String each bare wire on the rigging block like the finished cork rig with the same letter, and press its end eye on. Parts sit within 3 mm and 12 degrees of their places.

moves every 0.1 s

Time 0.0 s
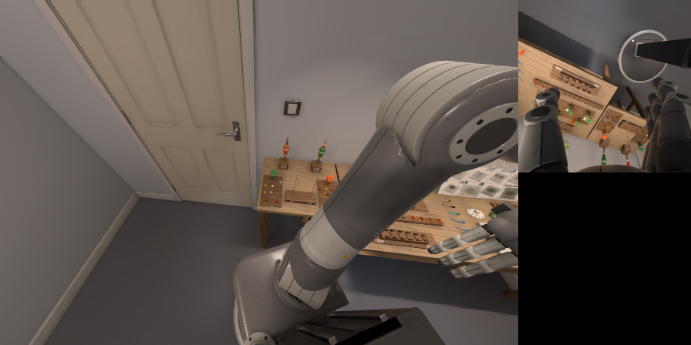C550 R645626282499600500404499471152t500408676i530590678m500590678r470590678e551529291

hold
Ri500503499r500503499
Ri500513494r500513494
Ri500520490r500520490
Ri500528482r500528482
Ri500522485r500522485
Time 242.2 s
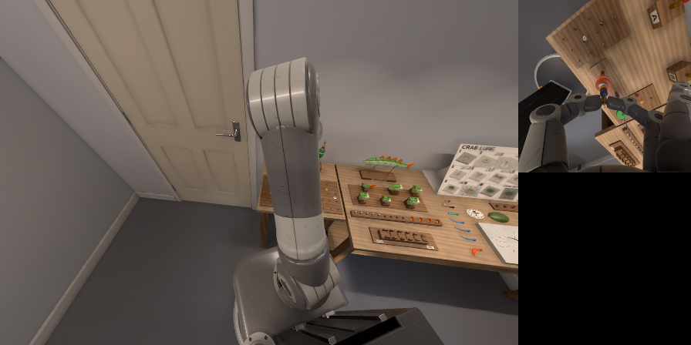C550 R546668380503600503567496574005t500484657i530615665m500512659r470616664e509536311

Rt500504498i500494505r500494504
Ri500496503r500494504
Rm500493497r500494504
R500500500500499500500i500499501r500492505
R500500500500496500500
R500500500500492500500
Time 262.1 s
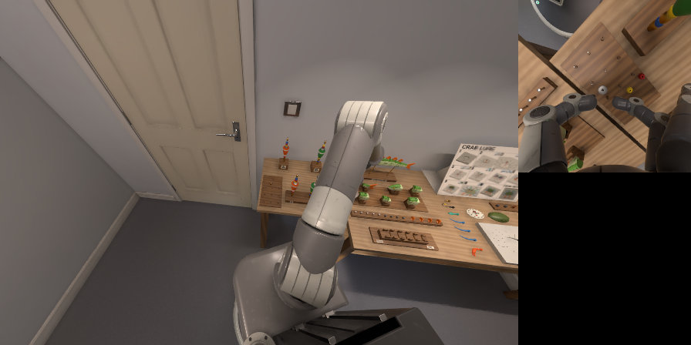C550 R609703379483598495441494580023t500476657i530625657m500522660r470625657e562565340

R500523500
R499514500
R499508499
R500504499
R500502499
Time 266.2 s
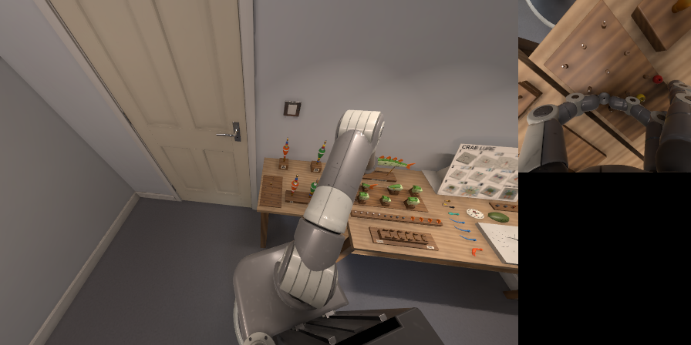C550 R609715379483599496441493580014t500480658i530609669m500517660r470613666e566573344

R501495499i500492505r500492505
R501493499t500503498i500492504r500492505
R500492500r500492505
R500491500
R500491500e494496501
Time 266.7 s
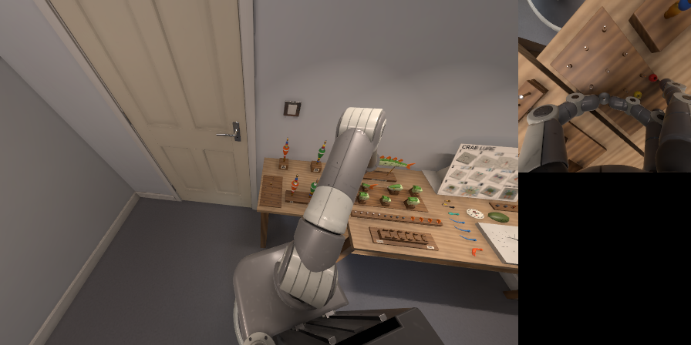C550 R609711379484599496441493580014t500480658i530600673m500517660r470602673e566571343

R500491500
R499492500
R500495499
hold
R500500500
hold
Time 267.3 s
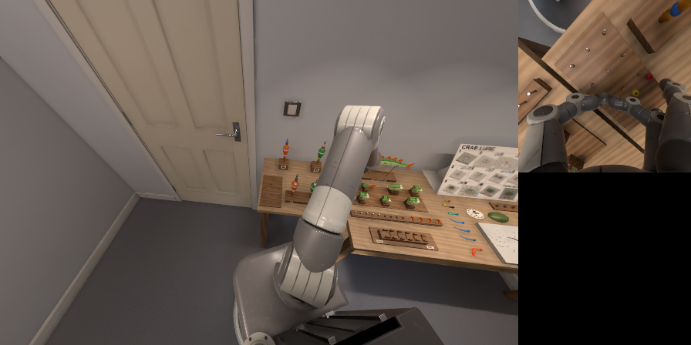C550 R609708379484599496441494580014t500480658i530600673m500517660r470601674e564569343

R500499500
R500494500
R500488501
R499485501500501500500
R499482500499502500500
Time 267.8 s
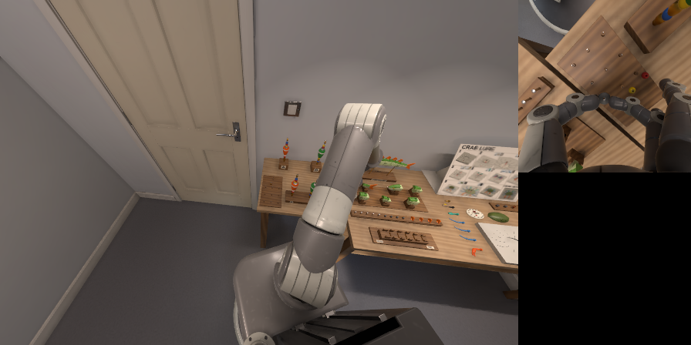C550 R609704379484599496441493581014t500480658i530600673m500517660r470601674e563567341

R499475499499502500500
R498467499500503500500
R494464499500505500500
R491465499500506500500
R489466499500506500500
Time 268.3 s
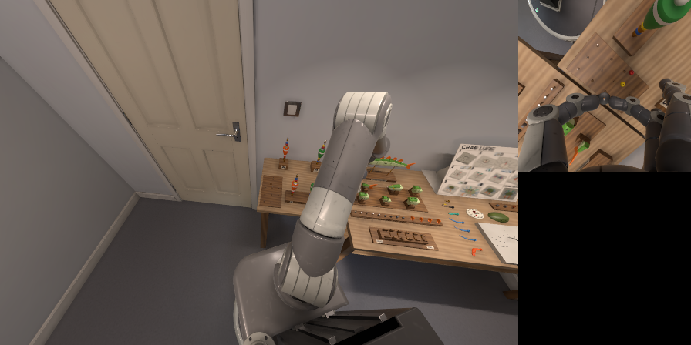C550 R607687379484599497448494585014t500480658i530600673m500517660r470601674e557556335

R488466499499506501500
R487467499499506501500
R486468499499506500500
R484469499500507500500e481483486
R482470499500508500500
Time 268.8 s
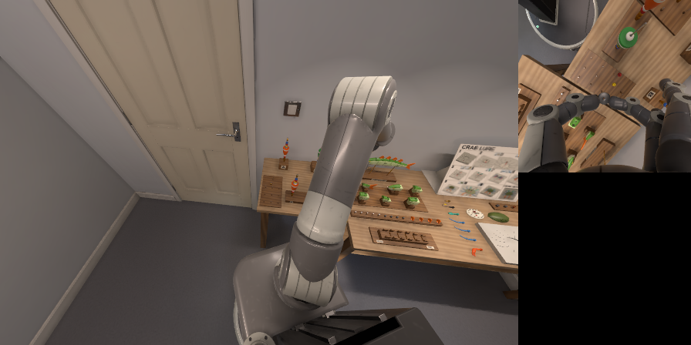C550 R599669378484599500458494591014t500480658i530600673m500517660r470601674e547545326

R477473499499511501500
R474477499499512500500
R469487498500511500500
R465496498500509500500
R464501497499508501500
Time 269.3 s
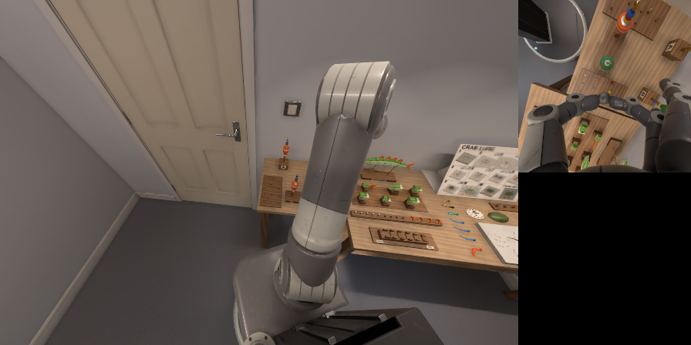C550 R584659378484599503478493597014t500480658i530600673m500517660r470601674e537537317

R466503497499507501500
R473504498500506500500
R481505499
R490506500500501500500
R497507501
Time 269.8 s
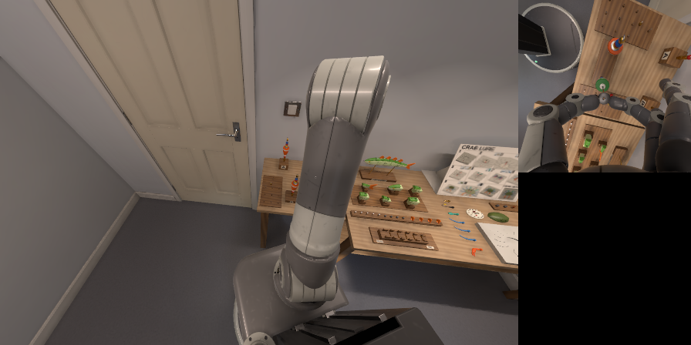C550 R571662377485599504486494599014t500480658i530600673m500517660r470601674e532534313

R500505500500500501500
R501504500
hold
R500501500
hold
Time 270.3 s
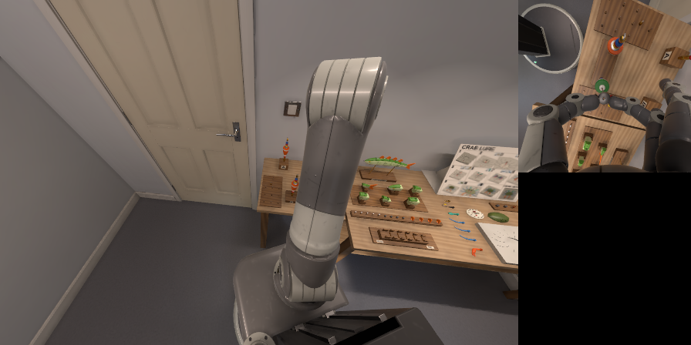C550 R571664377484599504486494599014t500480658i530600673m500517660r470601674e532535314

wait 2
R500501500
R500502500
R500502500
R500502500
R500504499
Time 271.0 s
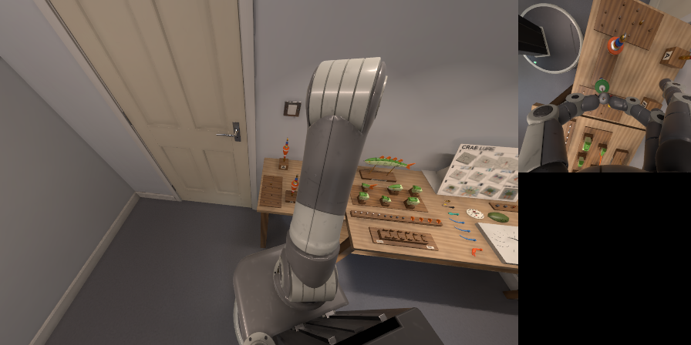C550 R571665377484599504486494599014t500480658i530600673m500517660r470601674e532535315

R500505499
R500505499
R499504500
R499504500
R500504500
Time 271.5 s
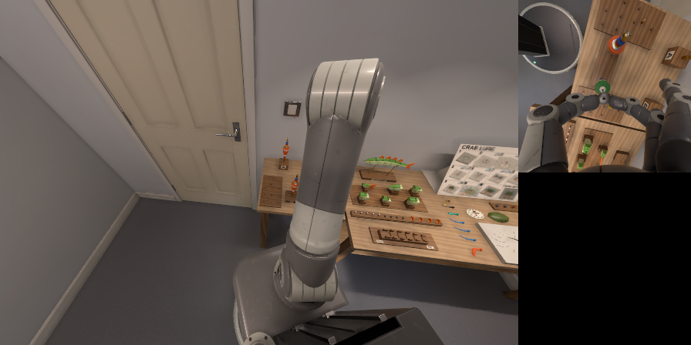C550 R571667377484599504486494599014t500480658i530600673m500517660r470601674e533536316

R500503500
hold
hold
Rm500497499r500499500
Rt500501500m500499500
Rt500499500m500501500r500501500
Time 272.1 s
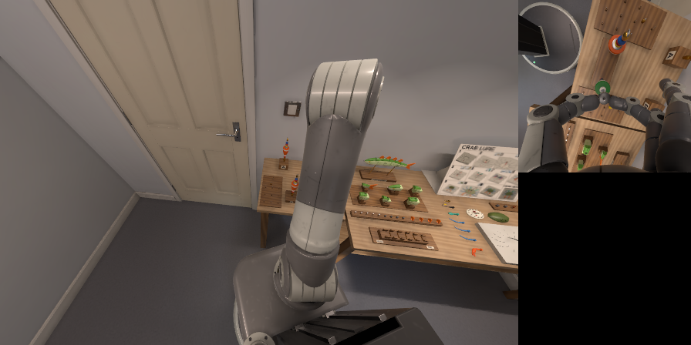C550 R571668377484599504486494599014t500480658i530600673m500517661r470600674e533536317

Rt500497500m500502500r500501500
Rt500496500m500504500
Rt500494500i500510494m500507500r500509494
Ri500517490r500514491
Ri500518488r500516489
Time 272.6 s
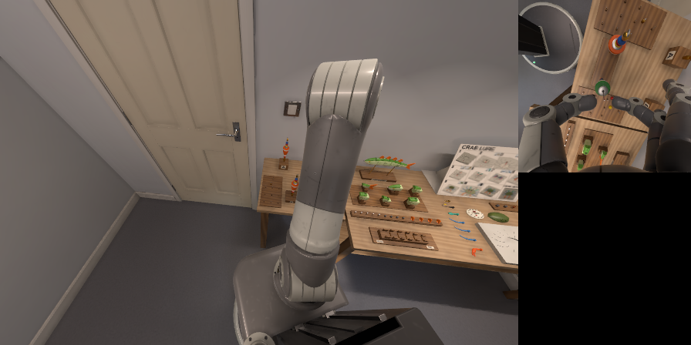C550 R571668377484599504486494599025t500475658i530608669m500523661r470608669e533536317

Ri500515490r500514489
Ri500509493r500510492
Ri500506496r500507494
hold
Ri500503497
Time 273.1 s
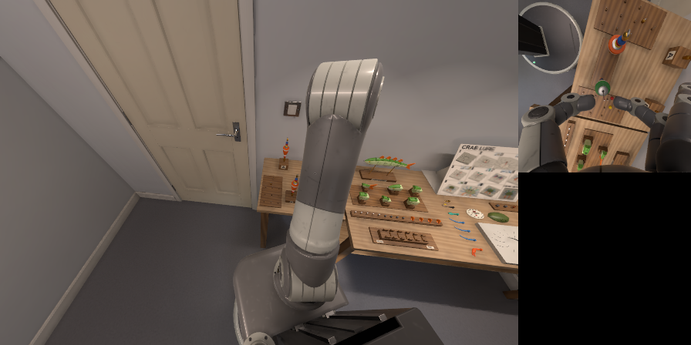C550 R571668377484599504486494599028t500473658i530623659m500524661r470624658e533536317

Ri500502498r500501499
hold
R500499500500500499500t500504500m500495499
R499492500501500496500t500505500
R499484500501501492500t500505500m500495500
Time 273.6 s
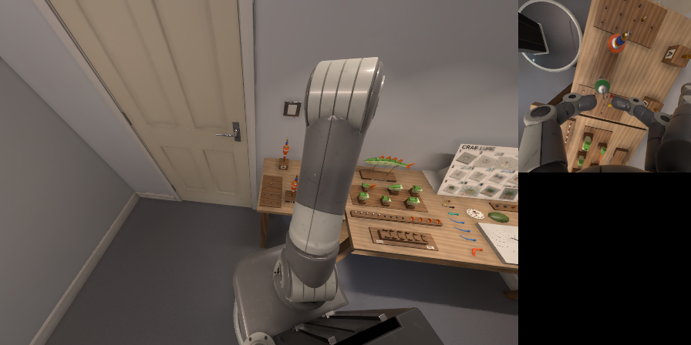C550 R570666376488599505486494599021t500476658i530625657m500521660r470624657e532535315

R502477502501504490500t500504500m500497500
R506475506500508491500t500500499m500497499r500500501
R512483510498513494500t500506497i500495504m500488494r500496504
R516493513497516498500t500500499i500499500m500497498r500500501
R516504514497516500500t500506498i500495504m500491496r500495504
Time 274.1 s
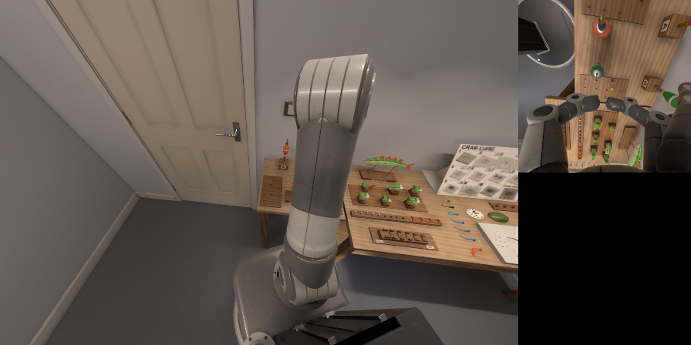C550 R576657381500600503507497600009t500480656i530622659m500513657r470624658e527534312

R515512513498515500500t500499502i500503498m500506504r500502498e497516528
R514523511499513500500i500503498
R512533510499511500500r500503497
R511539509499509500500m500503501r500505496
R509540508499509500500i500501499
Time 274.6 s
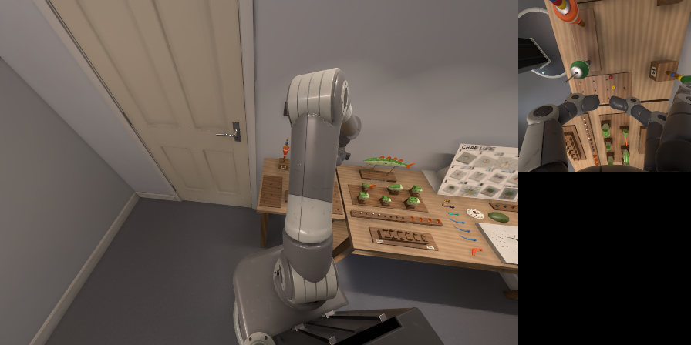C550 R583673387500600500530500596015t500480658i530623659m500518660r470620661e527545329

R508539507500508500500
R507538507500506500500r500504496
R509538507500506500500
R508540507501505500500r500503497
R505540504501503500500r500504496
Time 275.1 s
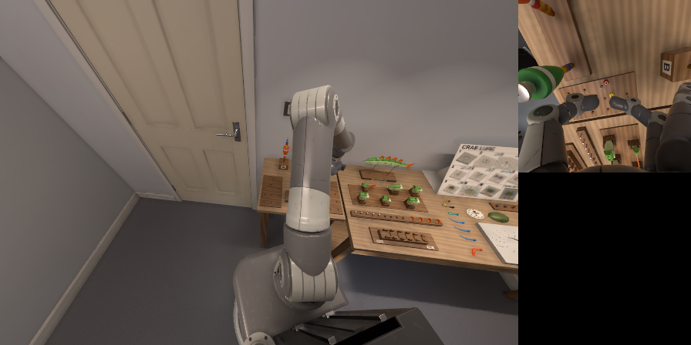C550 R587695391499600498541502591015t500479658i530623659m500518660r470622660e532559343

R502538501501502500500e506523517
R501531500
R500523500
R501514500
R501508500
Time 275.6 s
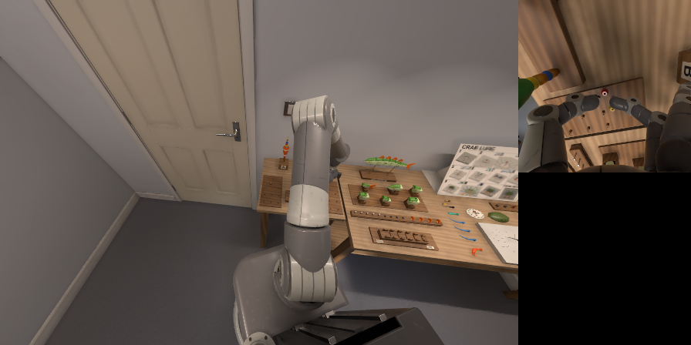C550 R588708391499600499542502591015t500479658i530623659m500518660r470622660e535568350

R500505500
hold
R499501499
hold
R500500500
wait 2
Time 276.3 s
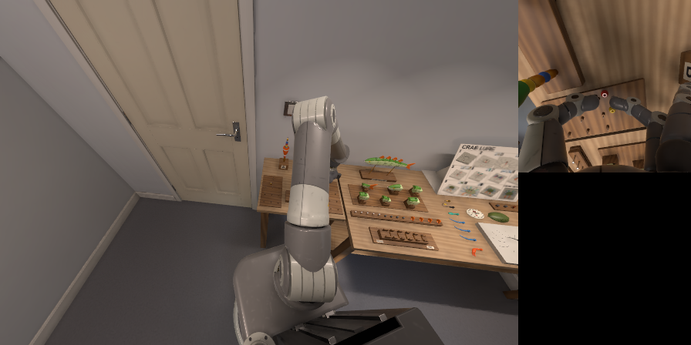C550 R588709391499600499542501591015t500479658i530623659m500518660r470622660e536568350

R501502500
R501504500
R501506500
R500507500
R500506500
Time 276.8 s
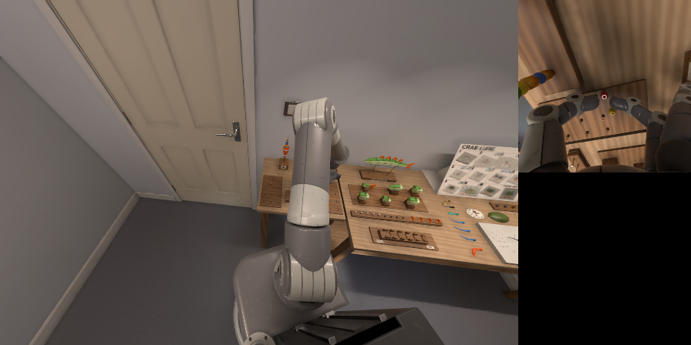C550 R588711391499600499542501591015t500479658i530623659m500518660r470622660e537570351

R500505500
hold
hold
hold
R500501500
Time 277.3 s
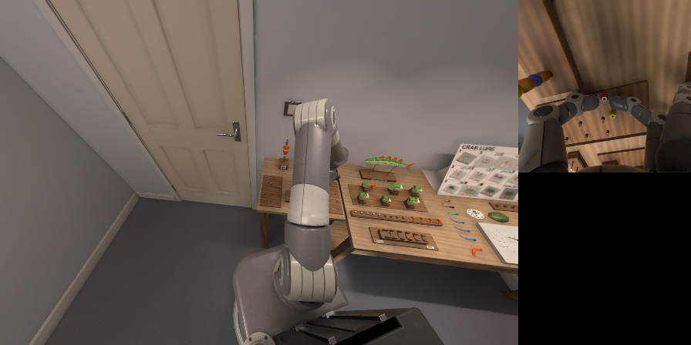C550 R588713391499600499542501591015t500479658i530623659m500518660r470622660e537571352

R500502501
R500504501
R500505500
R501504499
R501503500
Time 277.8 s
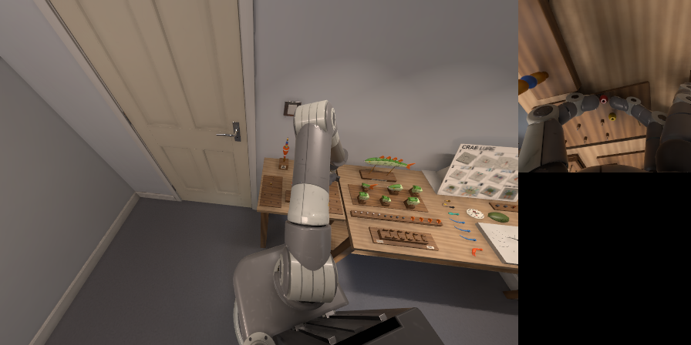C550 R589715391499600499542501591015t500479658i530623659m500518660r470622660e538572352

R500502500
hold
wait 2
R499500500
Rm500501500
hold
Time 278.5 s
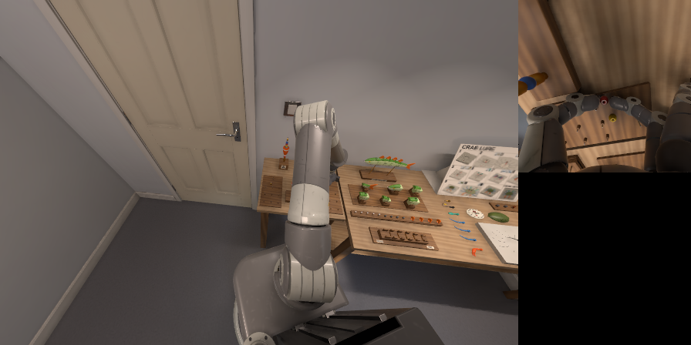C550 R588715391499600499542501591016t500479658i530623659m500518660r470622660e538572352

hold
R500500499
Rt500505500m500496500r500503497
Rm500495500
Rt500505500m500495500
Rt500500499m500499499
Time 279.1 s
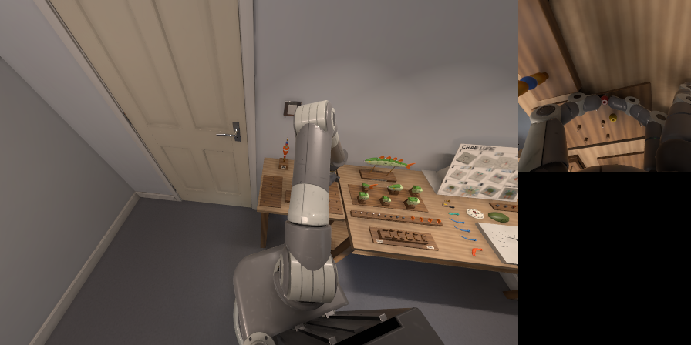C550 R588715391499600499542501591010t500483659i530623659m500516660r470621660e538572352

Rt500500498i500499500m500497498r500501499
Ri500497502r500499501
Rt500502499i500497503r500498501
Ri500499501r500498501
Ri500501499
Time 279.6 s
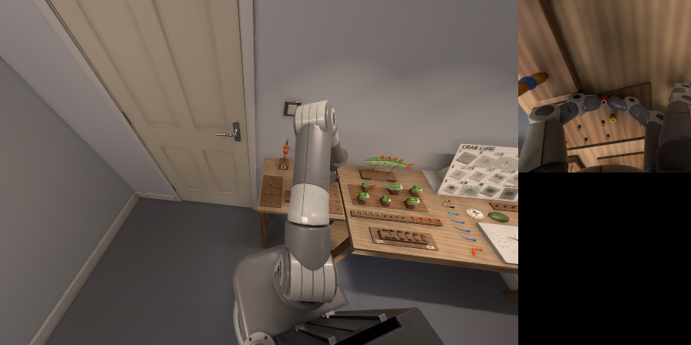C550 R588715391499600499542501591010t500482657i530618663m500515659r470618663e538572352

Rr500494504
Ri500499500r500494505
Ri500498502r500494504
R500497500i500496503
R500494500i500495503
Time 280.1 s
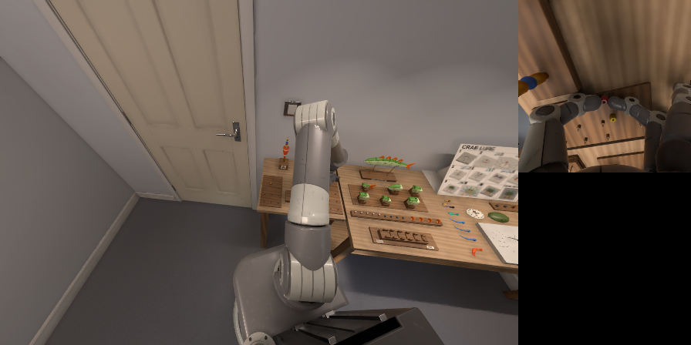C550 R588715391499600499542501591010t500482658i530616665m500515660r470611668e538572352

R500492500i500498501
R499490501i500498501
R499486501
R500485500
R501490499
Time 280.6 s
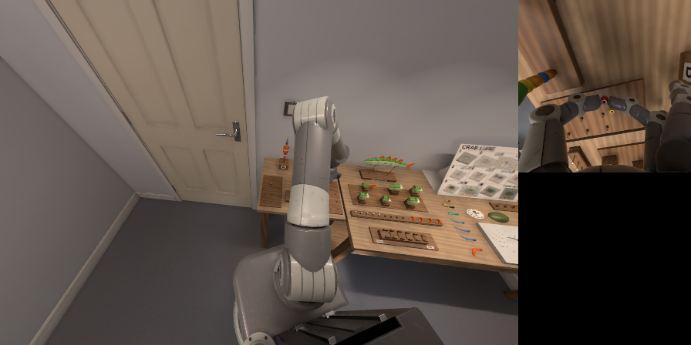C550 R588709391499600499542501591010t500482658i530612667m500515660r470610668e536568350

hold
hold
hold
R500493500
R500486500
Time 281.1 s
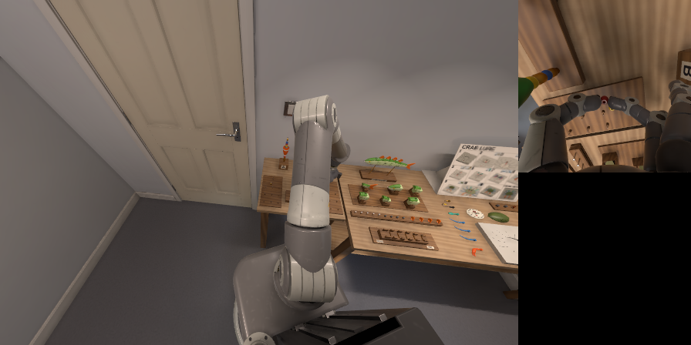C550 R588707391499600499542501591010t500482658i530612667m500515660r470610668e536567349

R499483499
R499483499
R500476500
R500469500
R498466498
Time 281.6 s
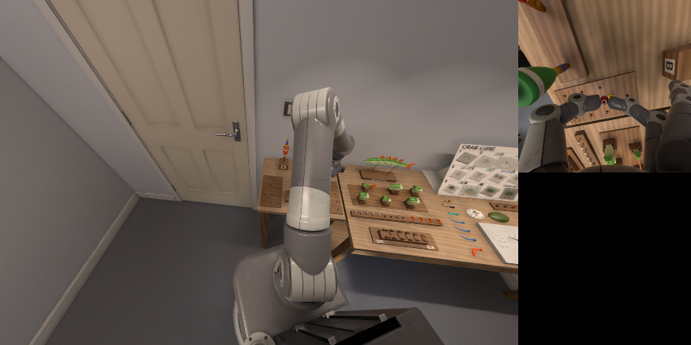C550 R588694391499600500542501591009t500482658i530611667m500515660r470610668e533559344

R496466497
R494468496
R494468494e488484485
R493467494
R492467495
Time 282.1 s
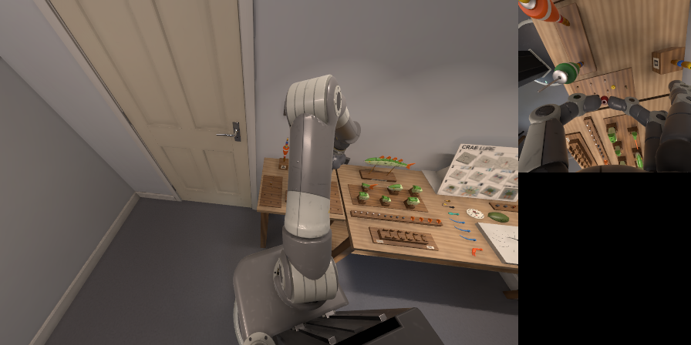C550 R585676388499600500542500591009t500482658i530612667m500515660r470610668e528549334

R493469494499502500500
R493471494499504500500
R492474494499509501500
R490479492499514501500
R489487491499517501500
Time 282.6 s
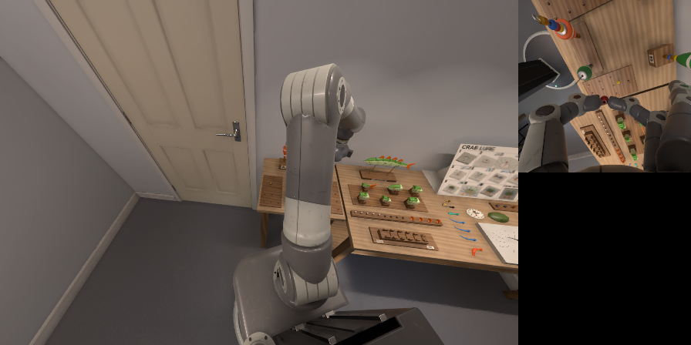C550 R580661385499600500554501584009t500482658i530612667m500515660r470610668e523541324

R489494491499517501500
R489498492500517501500
R489500492500517501500
R489500491499517501500
R489500491499516501500
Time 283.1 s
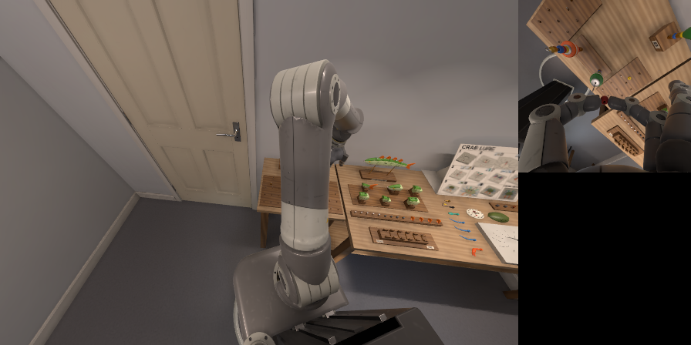C550 R574659380497600500579502562009t500482658i530612667m500515660r470610668e518539320

R489503492500511501500
R491507492500506501500
R495508495500503500500
R498507499
R499505500
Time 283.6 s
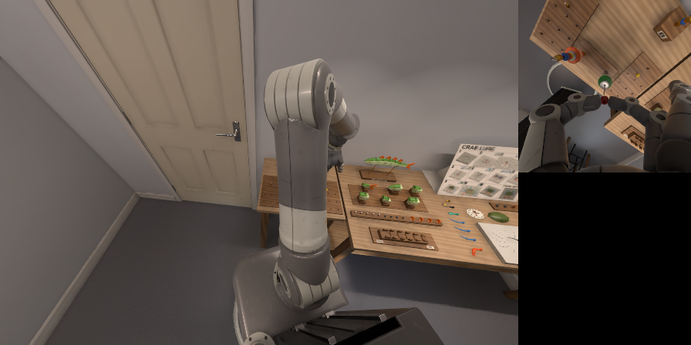C550 R570662377496600500586503552009t500482658i530611667m500515660r470610668e516538319

R500504499
R500503499
R500502500
R499501500
hold
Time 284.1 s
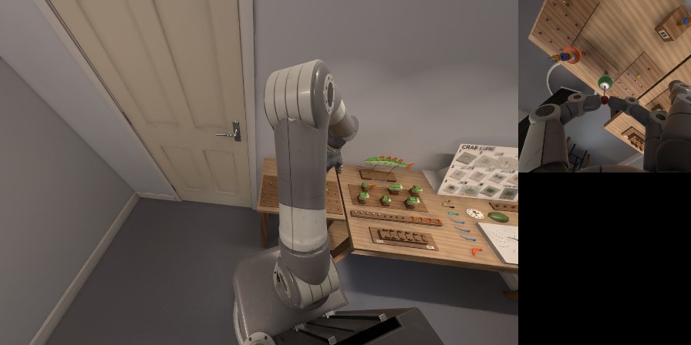C550 R570664377496600500585503552009t500482658i530612667m500515660r470610668e516539319

hold
hold
R500501500
R500502499
R500503499
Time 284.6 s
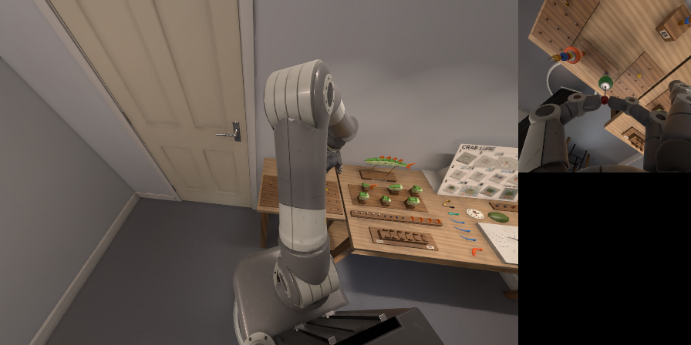C550 R570664377496600500585503552009t500482658i530612667m500515660r470610668e516539319

R500503500
R500504500
R500504500
R500504500
R501504500
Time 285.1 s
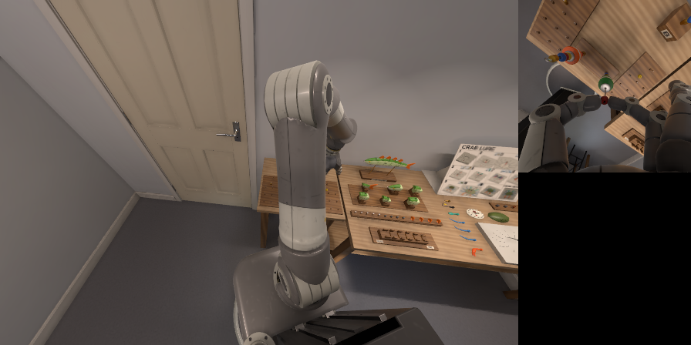C550 R570667377496600500585503552009t500482658i530611667m500515659r470610668e516539321

R501505500
R500505500
R499505500
R500504500
R500503500
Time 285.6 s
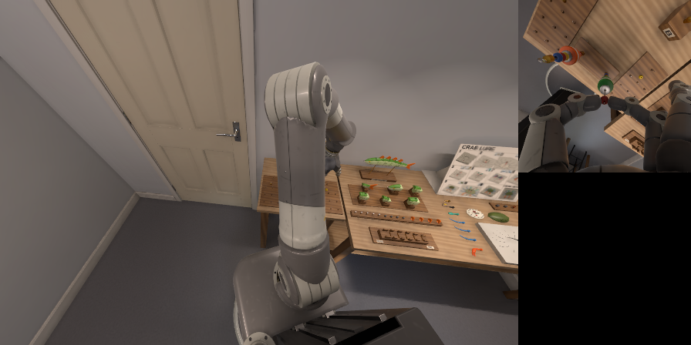C550 R570669377496600500585503552009t500482658i530612667m500515660r470610668e517541322

R500501500
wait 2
Rt500501500m500499500
Rt500500501m500499500
Rt500498500m500502500
Rt500497500m500503500
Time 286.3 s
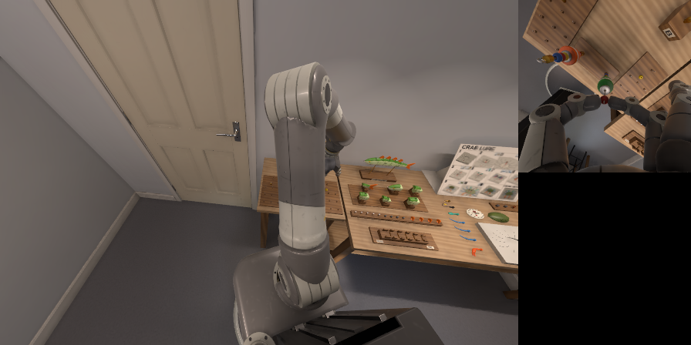C550 R570669377496600500585503552011t500482658i530612667m500516660r470610668e517541322

Rt500496499m500504499
Ri500502498m500503500r500503498
Ri500507495r500508494
Ri500510493r500510493
Rt500499500i500509493m500501500r500509493
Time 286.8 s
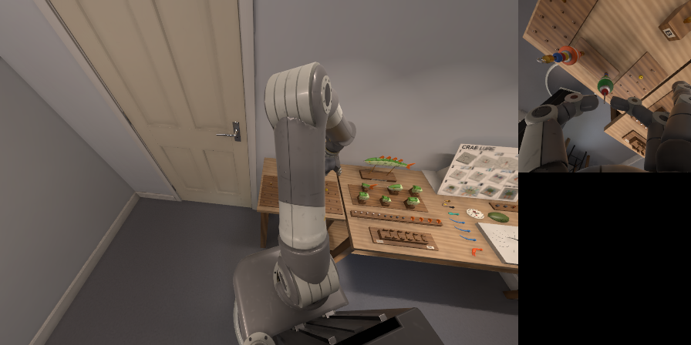C550 R570669377496600500585503552018t500478657i530618663m500519660r470617663e517541322

Ri500506495r500507495
Rr500505496
Ri500503498
hold
R500495500t500501500m500498500
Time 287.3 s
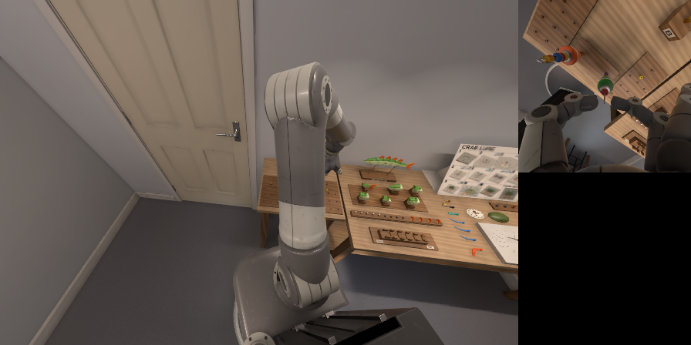C550 R570669377496600500585503552019t500478657i530625657m500520660r470623659e517541322

R500487500499500500500t500504498i500497502m500493497r500499501
R503479502499502499500t500502500i500501499m500498499r500502498e495497494
R509474505499507499500t500505498i500499501m500493497r500499501
R515478508499511499500t500499501i500505496m500503502r500503497
R521488511499515499500
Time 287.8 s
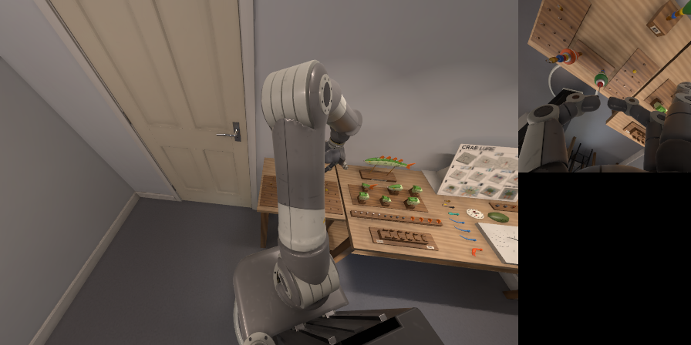C550 R574659379498600500590502544010t500481656i530621660m500514658r470622660e515539320

R524499513500518499500
R522506514500518500500i500503497r500504497
R521515513500516499500
R520526512501513499500r500502498
R518534512501512499500i500503497
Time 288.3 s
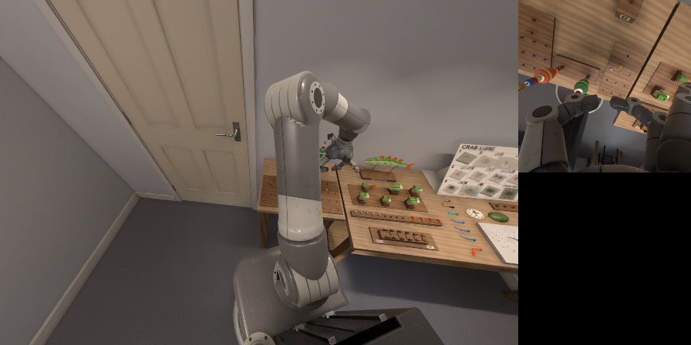C550 R586664386499600499599501514016t500479657i530622659m500519660r470625657e518549334

R518537510501511499500
R516538508501510499500
R514539507501508499500
R513540507501507499500e508528522
R513540506501507499500
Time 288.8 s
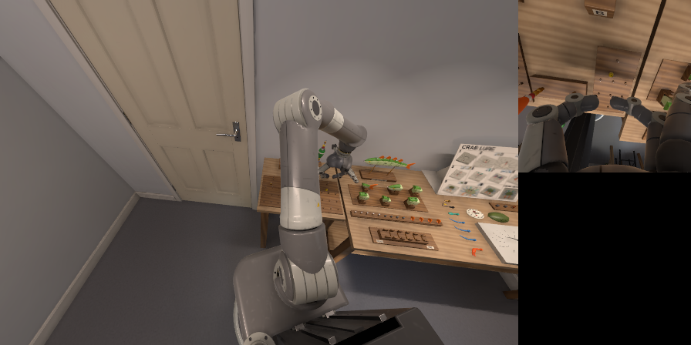C550 R594683390499600499600501497016t500479657i530622659m500519660r470625657e524565348

R510540505501505499500
R506540503501503499500
R503536502
R500529502
R500519501
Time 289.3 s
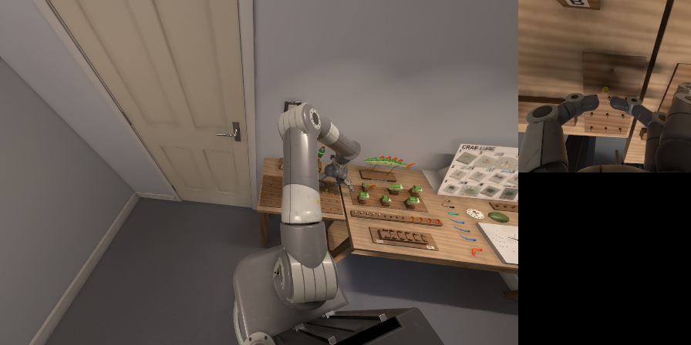C550 R598705393500600499600500490016t500479657i530622659m500519660r470625657e529578356

R500511500
R500506499
R499504499
R499502500
hold
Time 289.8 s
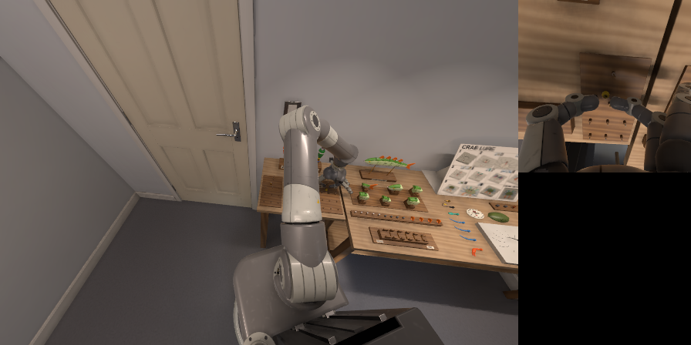C550 R598709393500600500600500490016t500479657i530622659m500519660r470625657e529579357

hold
R501502498
R503504496
R502506497
R501506499
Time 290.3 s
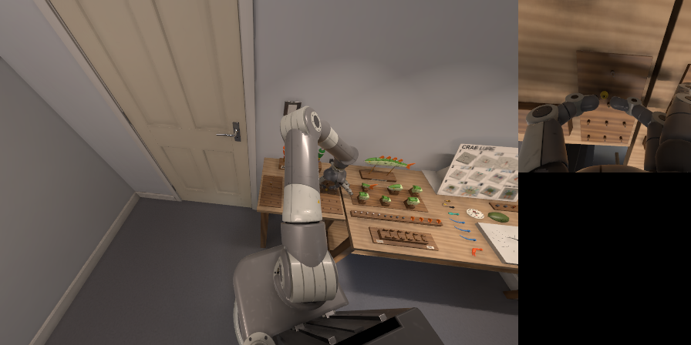C550 R598711392500600500600500490016t500479657i530622659m500519660r470625657e530580357

R500505500
R500504500
hold
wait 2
R500501499
R500503499
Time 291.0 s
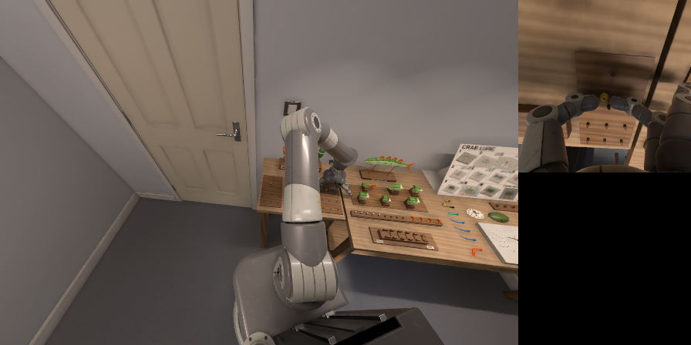C550 R599713392500600500600500490016t500479657i530622659m500519660r470625657e531581357

R500504500
R500504500
R500504500
R500504500
hold
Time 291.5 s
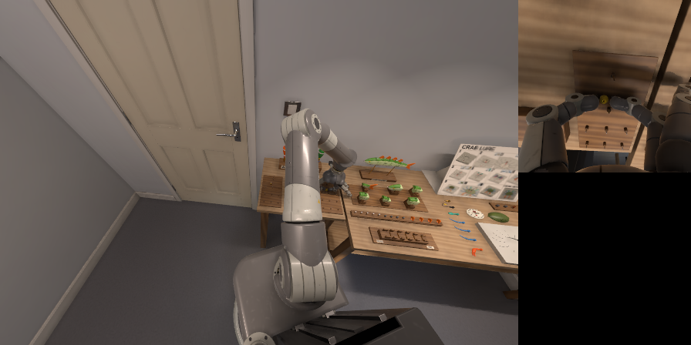C550 R599715391500600500600500490016t500479657i530622659m500519660r470625657e531583358

hold
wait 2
R500500501
hold
hold
Rt500504500i500503497m500496500
